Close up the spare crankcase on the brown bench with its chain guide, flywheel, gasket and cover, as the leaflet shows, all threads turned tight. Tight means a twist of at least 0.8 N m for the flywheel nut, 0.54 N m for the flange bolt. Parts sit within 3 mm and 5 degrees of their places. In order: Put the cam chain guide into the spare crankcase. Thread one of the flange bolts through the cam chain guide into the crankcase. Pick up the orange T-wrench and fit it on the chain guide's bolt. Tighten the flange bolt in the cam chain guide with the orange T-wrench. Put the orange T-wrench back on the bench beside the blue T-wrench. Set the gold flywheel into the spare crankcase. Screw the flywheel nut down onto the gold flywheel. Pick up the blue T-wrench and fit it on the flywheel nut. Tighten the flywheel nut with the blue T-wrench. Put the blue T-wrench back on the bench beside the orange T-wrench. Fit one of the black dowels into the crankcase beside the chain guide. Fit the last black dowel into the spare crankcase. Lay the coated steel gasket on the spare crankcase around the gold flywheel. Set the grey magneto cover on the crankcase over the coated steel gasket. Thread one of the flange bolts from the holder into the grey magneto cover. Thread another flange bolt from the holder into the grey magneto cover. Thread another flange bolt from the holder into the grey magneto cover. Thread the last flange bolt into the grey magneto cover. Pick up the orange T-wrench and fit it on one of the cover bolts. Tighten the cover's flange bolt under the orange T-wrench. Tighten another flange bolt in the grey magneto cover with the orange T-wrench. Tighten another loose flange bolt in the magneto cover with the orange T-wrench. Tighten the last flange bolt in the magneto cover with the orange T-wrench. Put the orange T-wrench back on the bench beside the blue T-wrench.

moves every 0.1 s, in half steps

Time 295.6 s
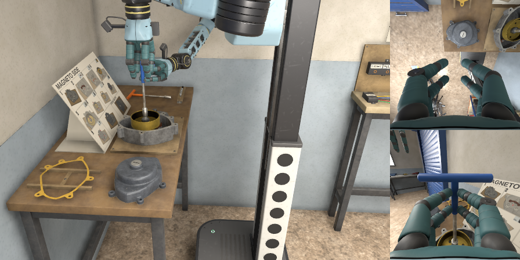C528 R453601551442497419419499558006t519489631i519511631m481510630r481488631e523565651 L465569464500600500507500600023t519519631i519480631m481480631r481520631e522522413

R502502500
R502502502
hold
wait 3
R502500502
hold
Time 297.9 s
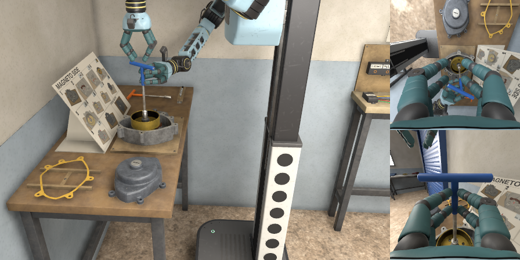C528 R453604551442497419419499558006t519489631i519511631m481510630r481488631e523567650 L456575519501600499400501497023t519519631i519480631m481480631r481520631e480496451

L485520647504374501500
L488522625505390503500
L490522605503406503500
R503500497500500500500 L492524577502434502500
L495522552502458502500
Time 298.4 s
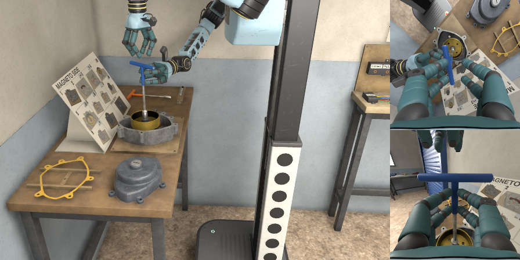C528 R453604551442497419419499558006t519489631i519511631m481510630r481488631e523567650 L453580545500600499430500428023t519519631i519480631m481480631r481520631e473495477

L498518529502478502500
R502500498 L499510513
hold
L502500500
hold
Rt499515493m500477487
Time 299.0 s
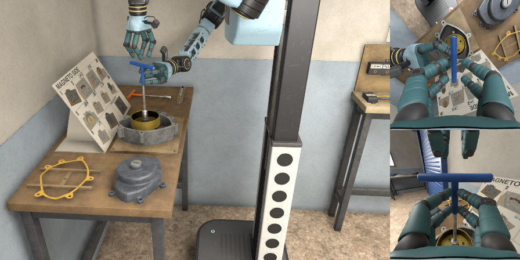C528 R453604551442496419419499558006t519489631i519511631m481510630r481488631e523567650 L452582549500600500438500422023t519519631i519480631m481480631r481520631e473497481

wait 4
L501500496
hold
hold
hold
L503522497500498500500
L506544499
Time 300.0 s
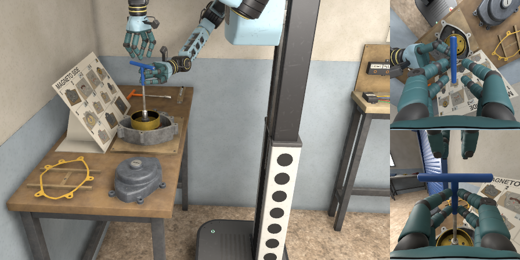C528 R453604551442496419419499558006t519489631i519511631m481511630r481489631e523567650 L452583549500600500438500422023t519519631i519480631m481480631r481520631e472497481

L506552499
L504544499500498500500
L504526499
hold
hold
